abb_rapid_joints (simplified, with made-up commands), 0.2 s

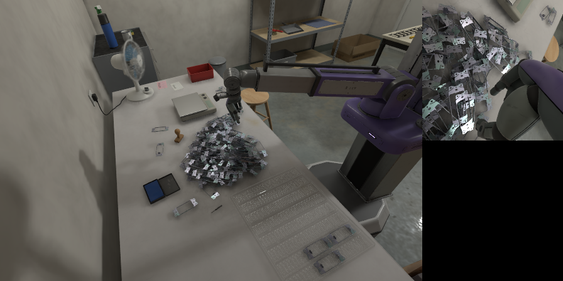R joints 12 98 210 -13 -104 70, 697 -153 173, -18 43 -89, 0 -90 -43, 24, tips 15 18 122, 15 77 123, 6 36 87, -9 32 79, -18 32 70. Torso joints 554. Base. Camera 964 645 819, -12 -73 -68, -97 24 -9
MoveAbsJ [11.8,98.2,209.5,-13.5,-103.8,70.3], v10, fine, tool0;
g_MoveTo 23.9;
Set_thumb [14.9,17.7,121.7];
Set_index [15.5,77.0,122.8];
Set_middle [6.3,36.2,87.0];
Set_ring [-9.0,31.5,78.6];
Set_little [-18.5,32.2,70.4];
Set_torso [553.9];
Set_base [0.0,0.0,0.0];

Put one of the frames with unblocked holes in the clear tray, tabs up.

MoveAbsJ [11.9,98.1,229.2,-15.3,-107.4,70.0], v400, fine, tool0;
g_MoveTo 24.1;
Set_thumb [14.9,17.5,121.7];
Set_index [15.4,77.2,122.7];
Set_middle [6.2,36.4,87.7];
Set_ring [-9.0,31.4,78.0];
Set_little [-18.0,32.9,71.2];
Set_base [0.0,0.1,0.0];
